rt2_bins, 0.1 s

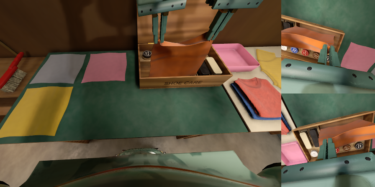R 512 -248 1026, -2 -1 -100, 0 100 -1, 3. L 508 -75 1023, -1 -13 -99, 0 99 -13, 8. Base. Head -3 60. Camera 207 -3 1195, 50 -2 -87, -5 -100 0

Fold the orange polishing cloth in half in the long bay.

0 128 129 128 128 128 128 255 128 128 128 128 128 128 238 128 128 128 128 128
